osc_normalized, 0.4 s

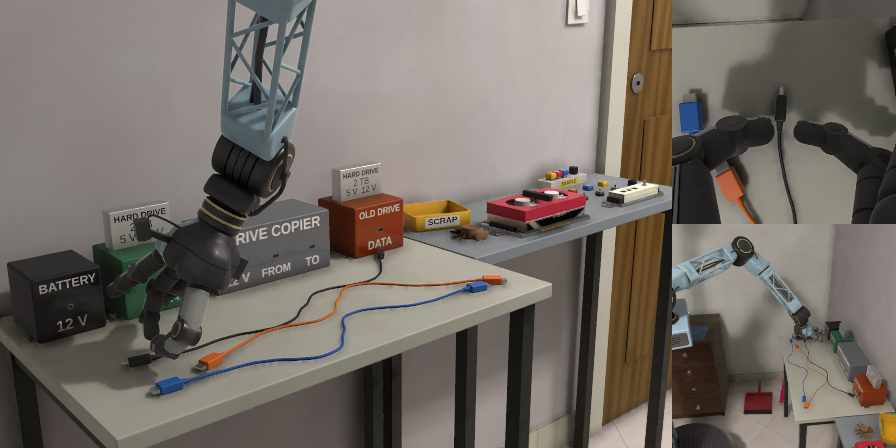R 851 213 807, 33 41 -85, 89 -44 13, 17, tips 0 -21 158, 30 123 159, 0 19 160, -30 123 159. Camera 56 865 1242, 58 -77 -27, -80 -60 -2

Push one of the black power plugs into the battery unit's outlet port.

[0.008, 0.012, -0.057, 0.000, 0.002, 0.025, 0.77, 0.000, 0.000, 0.000, 0.000, 0.000, 0.000, 0.000, 0.000, 0.000, 0.000, 0.000, 0.000]
